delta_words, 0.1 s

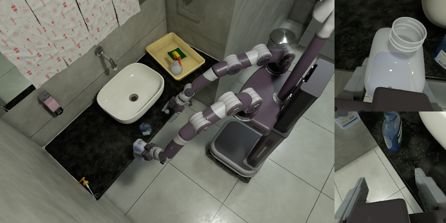R -73 1303 714, -61 73 -32, -46 0 89, 80. L -238 1323 499, -73 56 39, 59 23 78, 60. Camera 1442, -5 87 49, 100 6 0

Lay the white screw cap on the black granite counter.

R right 0 L left 16 up 9 away 22 tipnear 8 tipleft 6 close 9
